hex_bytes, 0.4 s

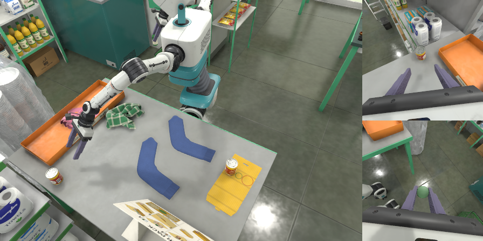R -236 1018 1648, -45 88 -14, -31 0 95, 35. L -575 1035 696, -51 77 -39, -61 0 79, 80. Base. Camera 1172, -3 76 65, 100 4 0

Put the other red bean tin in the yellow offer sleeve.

800800800800800800FFFA03829AE17E58308225FC800800800
